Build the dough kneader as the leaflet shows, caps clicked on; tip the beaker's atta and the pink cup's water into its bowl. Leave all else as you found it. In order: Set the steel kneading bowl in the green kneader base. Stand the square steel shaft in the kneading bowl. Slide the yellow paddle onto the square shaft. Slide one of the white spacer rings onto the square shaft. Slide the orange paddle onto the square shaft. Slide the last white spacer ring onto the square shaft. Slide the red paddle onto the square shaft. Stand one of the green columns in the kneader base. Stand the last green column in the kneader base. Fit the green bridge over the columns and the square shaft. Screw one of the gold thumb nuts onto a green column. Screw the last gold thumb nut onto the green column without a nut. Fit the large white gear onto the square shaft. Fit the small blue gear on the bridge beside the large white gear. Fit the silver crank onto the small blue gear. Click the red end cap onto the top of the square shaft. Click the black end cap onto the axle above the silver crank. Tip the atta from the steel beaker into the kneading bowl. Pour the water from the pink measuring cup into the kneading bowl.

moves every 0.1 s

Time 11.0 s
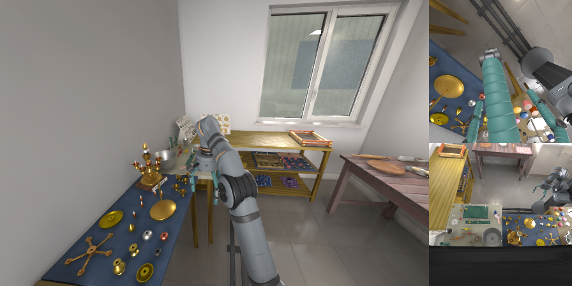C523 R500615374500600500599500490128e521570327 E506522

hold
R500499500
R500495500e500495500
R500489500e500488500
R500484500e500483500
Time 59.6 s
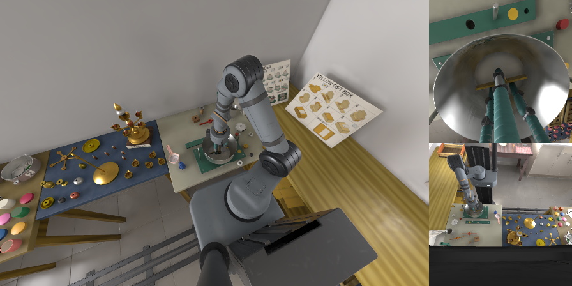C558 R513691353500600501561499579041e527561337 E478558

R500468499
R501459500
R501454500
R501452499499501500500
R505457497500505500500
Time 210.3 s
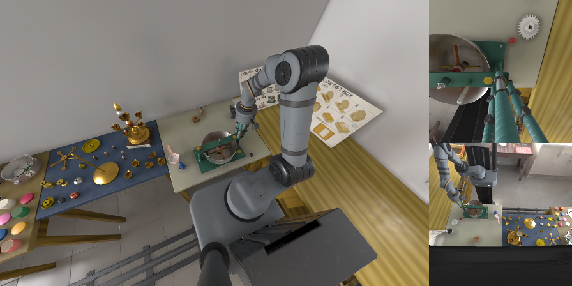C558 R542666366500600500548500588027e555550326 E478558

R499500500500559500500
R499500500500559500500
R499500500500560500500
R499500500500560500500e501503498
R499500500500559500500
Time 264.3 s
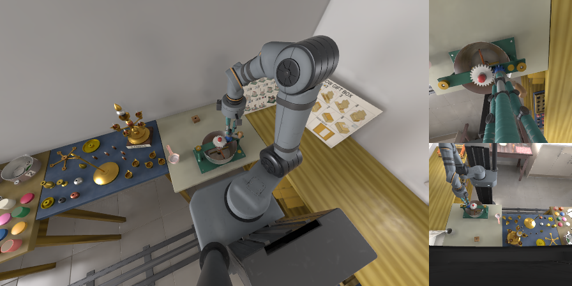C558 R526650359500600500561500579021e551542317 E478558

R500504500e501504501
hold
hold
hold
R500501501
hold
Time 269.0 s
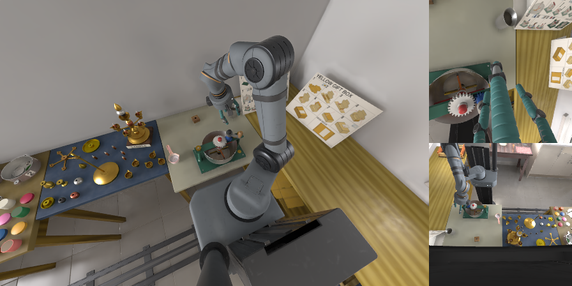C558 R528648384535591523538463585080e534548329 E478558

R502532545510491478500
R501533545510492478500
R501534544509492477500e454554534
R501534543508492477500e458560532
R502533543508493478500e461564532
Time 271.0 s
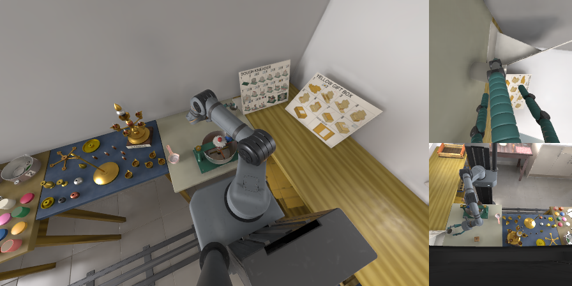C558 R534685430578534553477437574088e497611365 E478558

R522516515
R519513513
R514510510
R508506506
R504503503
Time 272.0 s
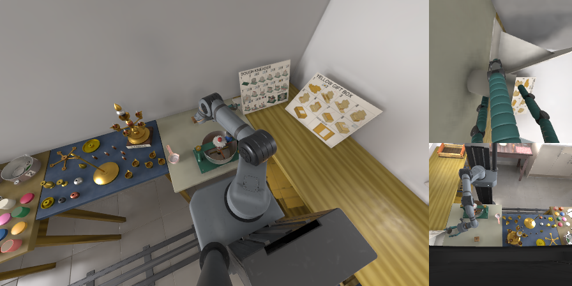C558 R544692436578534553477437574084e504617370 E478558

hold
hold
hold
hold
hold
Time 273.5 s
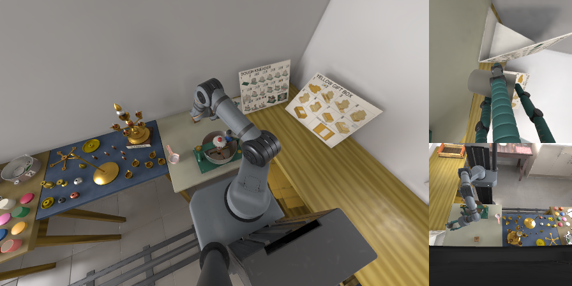C558 R540674421577540550475447581067e501593362 E478558

R492469463491501498500
R492469463491501498500
R491468463491501498500e498466476
R491468463491501498500e502468474
R492469462490501498500
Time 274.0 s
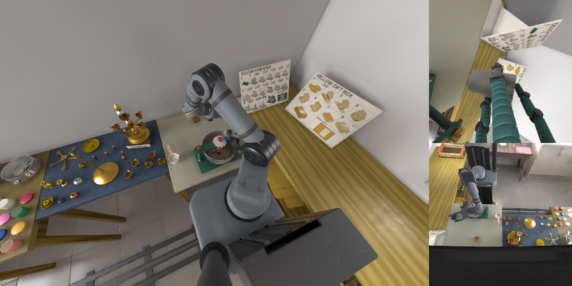C558 R535656401577546544473461588067e501572348 E478558

R492469462490501498500
R491469463491500498500
R491470463491500498500
R491470462490501498500
R490471461490501498500
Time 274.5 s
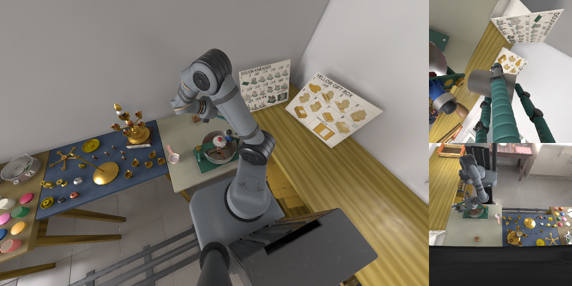C558 R530640381578551536472478593067e504556334 E478558

R490475460490501498500
R490483458490500498500
R490493457489500498500
R490506458489501498500
R489518460490501498500
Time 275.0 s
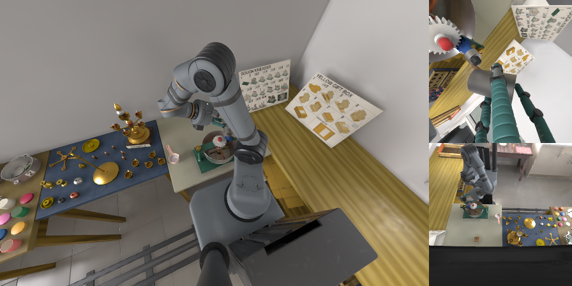C558 R525633359579555526471497595067e504549324 E478558

R489527463490500499500
R490531463490500499500
R491533463490501500500
R491533464490501500500
R491533465490500501500e480518491
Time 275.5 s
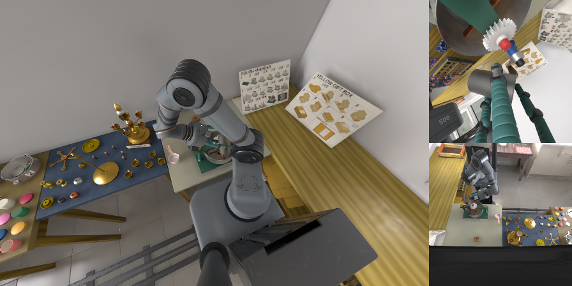C558 R520650339581556517470513595067e490557320 E478558

R491531466491500501500e482520490
R493527470492501501500
R494522477494501501500
R495515486496500501500
R497508492497500500500
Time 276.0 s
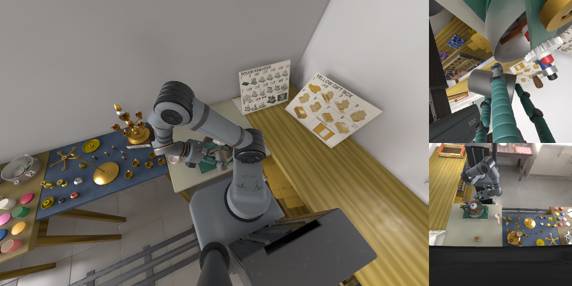C558 R517663325581558511470524592067e481566314 E478558

hold
hold
hold
R500500500
hold
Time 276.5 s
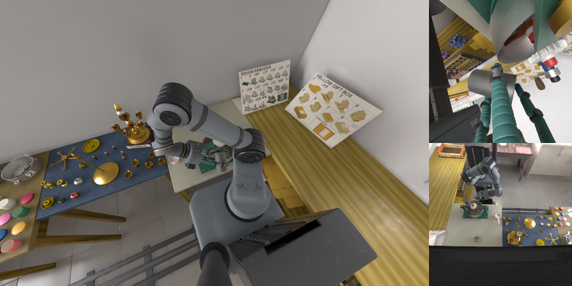C558 R517664324581558510470526592067e480567314 E478558

hold
R499499500497500500500
R498498500492500500500
R497497500486501499500
R497496500481500497500
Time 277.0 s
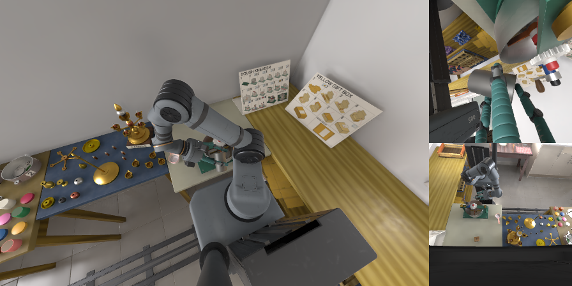C558 R516663324581558503471536588067e480567318 E478558

R497495501478500497500
R497494502476500497500
R499494503477500497500
R499494504479499497500
R499495504481499497500
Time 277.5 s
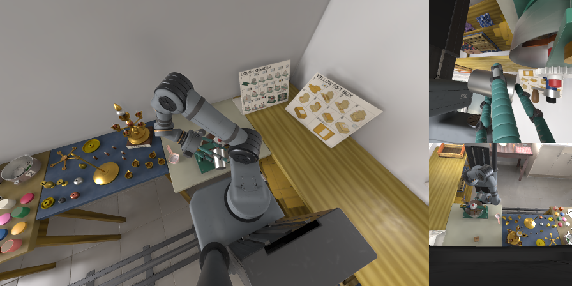C558 R515660325584550479474571565067e477570331 E478558

R499495504482500497500
R500496504484500498500
R500497504486499498500
R500497503487499498500
R499497503488500498500
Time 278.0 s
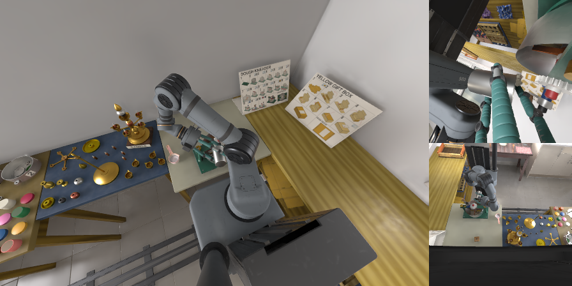C558 R514658327586539468476587543067e473577340 E478558

R499497504489500498500
R500498504489500498500
R500498503489500499500
R500499503489499499500
R500499503489499498500
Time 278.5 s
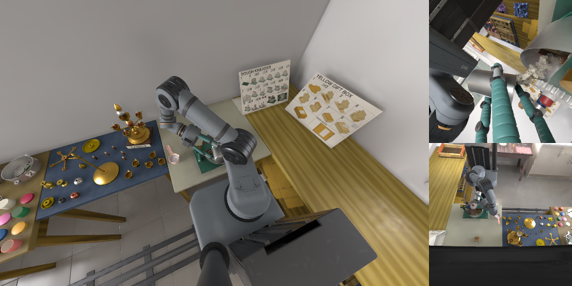C558 R514657329587528460479595521067e471583345 E478558

R499499504490500498500
R499498504489500499500
R500497504488500499500
R500497504488500498500
R499496504487500498500
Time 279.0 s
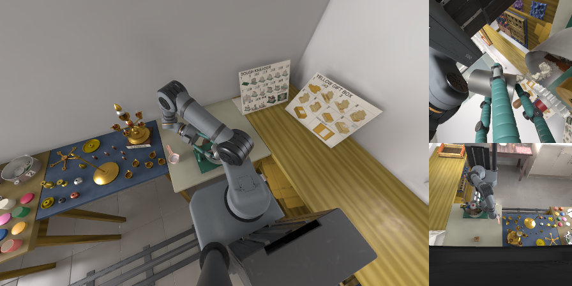C558 R514656332588517455481598502067e468590350 E478558

R499495505487499498500
R499495504488499498500
R500496503491500499500
R500497502494500499500
hold
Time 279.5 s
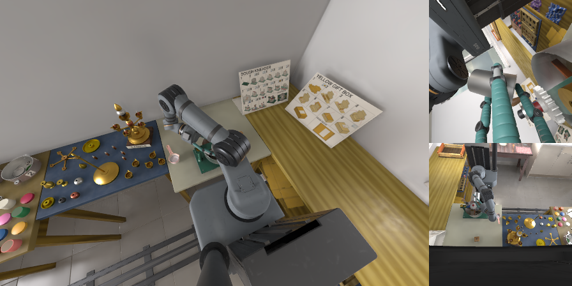C558 R514654334588505453484597480067e466596353 E478558

hold
hold
hold
hold
hold
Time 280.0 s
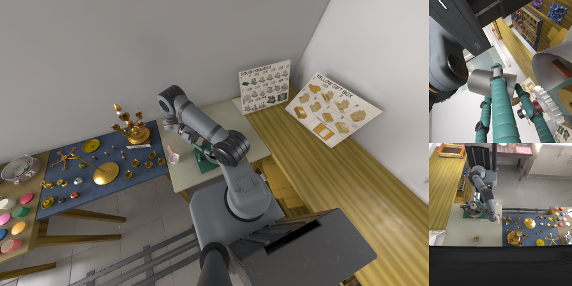C558 R514654334588504453485597480067e466596353 E478558

hold
hold
hold
hold
R501502499504500501500
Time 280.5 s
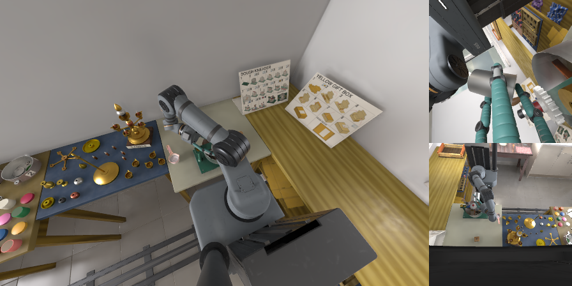C558 R514654334588504453485597480067e466596353 E478558

R501504497509500501500
R501505494516500502500
R501506492523500503500e511474485
R501506490528500504500e515470479
R502506489531500505500e515465474
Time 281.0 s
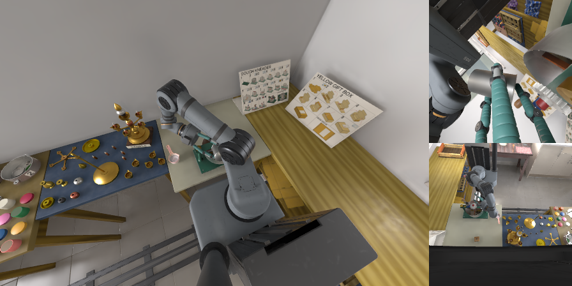C558 R514656330588524458480597514067e470585346 E478558

R502506490532501505500
R501504493531501504500
R502499502529501504500
R504492512526501504500
R507483524521501503500
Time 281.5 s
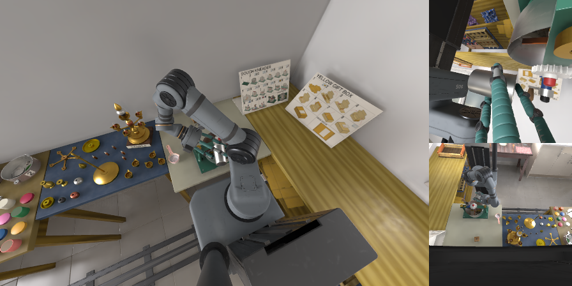C558 R516656330584550479473572564067e479568333 E478558

R509476535518500501500
R509472541517500500500
R510471543516500500500
R510471544516500500500
R511472545517500500500
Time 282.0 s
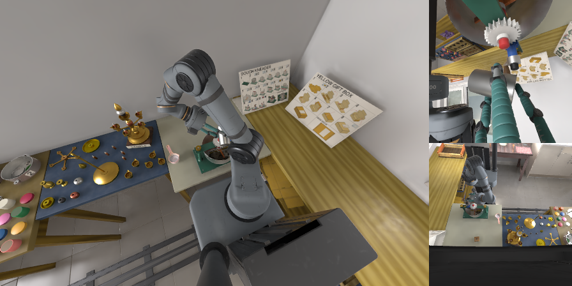C558 R521642351582557495472547584067e494556334 E478558

R511478546518500500500
R512486547518500501500
R512500548518499501500
R511513547518499501500
R511524546518500501500e502520519
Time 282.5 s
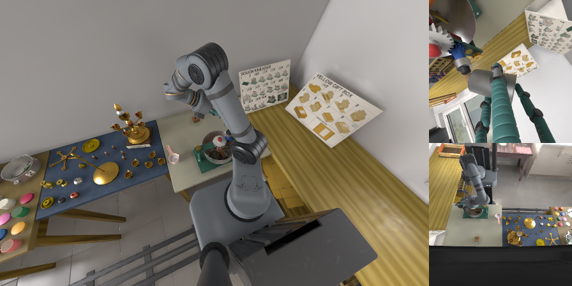C558 R527638376581557514472516595067e501555339 E478558

R510530545518500501500
R511533543518499502500
R510534543517499503500
R510535542517499503500
R511535542517499502500
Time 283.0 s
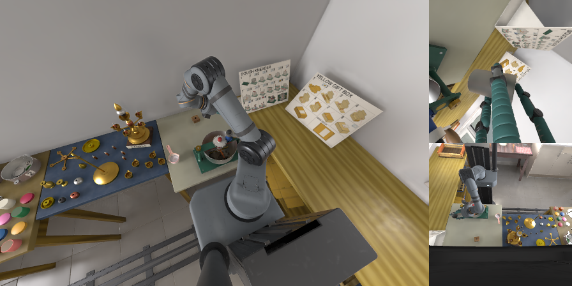C558 R533655400580552531474483595067e500571351 E478558

R510535541517499502500
R510536541517499503500
R511536540517499503500
R511536540516500502500
R510536539516500502500
